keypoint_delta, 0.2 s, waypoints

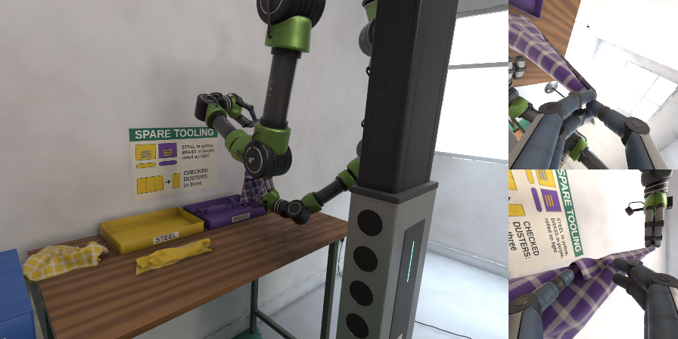R 12 288 1194, -58 -64 50, 49 -77 -41, 52, tips 0 -35 145, 12 34 146, -12 33 146. L 7 58 1200, 71 46 53, 14 -83 54, 0, tips 0 -1 141, 12 -6 147, -12 0 145. Base. Camera 1344, 1 21 98, 100 -4 0

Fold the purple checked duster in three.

R500500500498503502502497498t500500500i500500500m500500500 L500500500t500483490i500520489m500515491 B500500500
